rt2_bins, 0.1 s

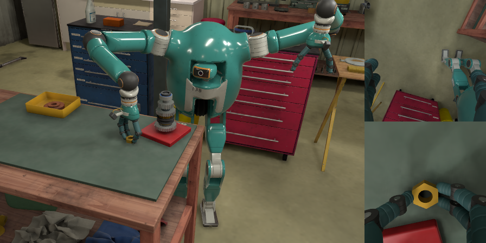R 501 -317 28, 1 0 -100, -72 -70 -1, 30, tips 0 -24 145, 12 23 146, -12 24 146. L 327 404 279, -1 0 -100, 0 -100 0, 126, tips 0 75 145, 12 -74 147, -12 -74 147. Base. Camera 1592 -148 698, -88 2 -48, 0 100 4

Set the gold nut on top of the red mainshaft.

0 128 128 130 128 128 131 224 128 129 128 128 127 128 128 127 128 128 128 128 128 128 128 0 128 128 128 128 128 128 128 128 128 128 128 128
